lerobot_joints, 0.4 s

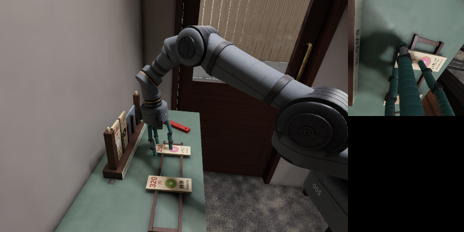R joints 18 22 65 67 -25 63 -23, 525 -354 28, -16 -1 -99, -47 -88 8, 65. Torso joints 786. Camera 446 254 515, 5 -88 -48, -100 -8 5
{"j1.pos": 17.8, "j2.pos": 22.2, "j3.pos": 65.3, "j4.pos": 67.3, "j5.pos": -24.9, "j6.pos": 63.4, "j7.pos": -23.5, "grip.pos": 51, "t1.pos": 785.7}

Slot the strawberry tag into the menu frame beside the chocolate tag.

{"j1.pos": 18.1, "j2.pos": 22.0, "j3.pos": 65.5, "j4.pos": 67.0, "j5.pos": -24.4, "j6.pos": 63.6, "j7.pos": -24.2, "grip.pos": 43, "t1.pos": 785.6}
